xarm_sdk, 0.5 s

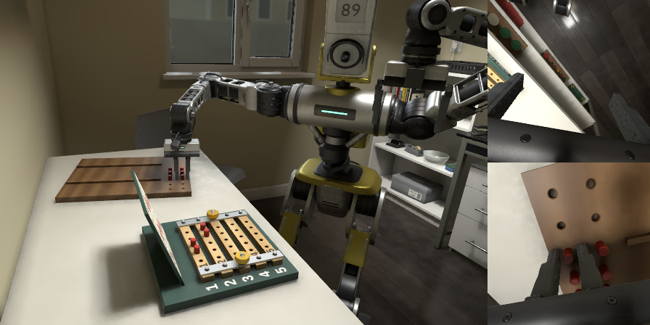R 240 -442 32, 0 -1 -100, 60 -80 0, 22. L 317 191 321, 0 0 -100, 0 100 0, 110. Base. Camera 1116 202 486, -84 -41 -35, -45 89 4
right.set_servo_cartesian([240.5, -442.5, 32.1, 179.7, 0.2, 37.2])
right.set_gripper_position(173)
left.set_servo_cartesian([316.8, 191.4, 321.4, -179.9, 0.0, -179.9])
left.set_gripper_position(850)
base.move(0.0, 0.0, 0.0)

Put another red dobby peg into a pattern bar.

right.set_servo_cartesian([240.5, -442.2, 32.2, 180.0, 0.1, 37.2])
right.set_gripper_position(0)
left.set_servo_cartesian([316.8, 191.5, 321.4, -179.9, 0.0, -179.9])
